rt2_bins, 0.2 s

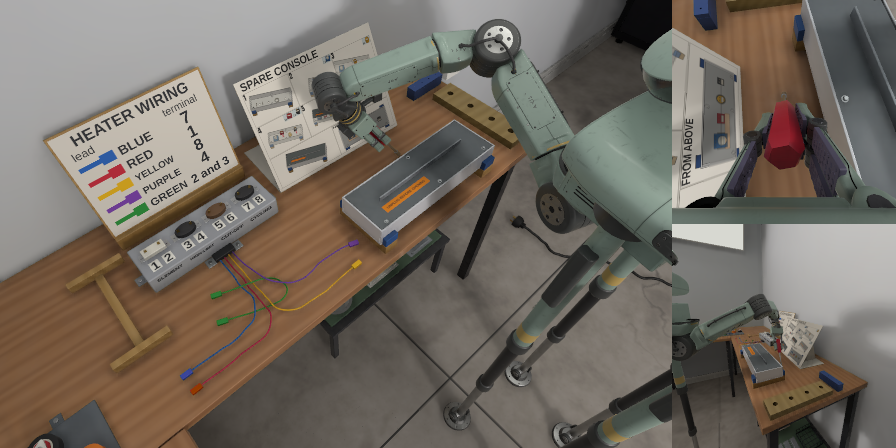R 687 169 104, -1 -57 -82, -100 0 1, 28. Base. Camera -41 705 960, 51 -28 -81, -51 -86 -2

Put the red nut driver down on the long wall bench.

0 128 141 118 150 128 128 255 128 128 128
